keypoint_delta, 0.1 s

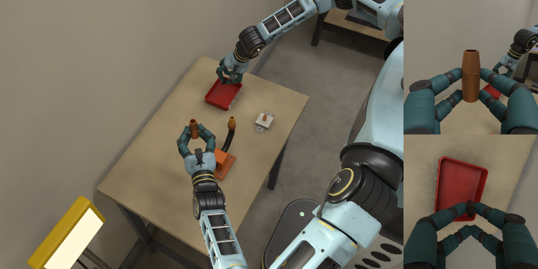R 32 1004 889, -35 92 16, -89 -39 25, 5, tips 19 -11 129, 19 10 130, -19 4 128, -19 -5 128. L -70 857 553, -16 0 99, 99 0 16, 19, tips 18 18 130, 19 -17 130, -19 -18 130, -19 18 130. Base. Camera 1904, -5 84 54, 100 6 0

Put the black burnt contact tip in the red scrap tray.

R500500500495498501505502499t500525486i498461470m500469475r500531476 L500500500486500498515499502t500476489i499540472m499541469r499460473 B500500500
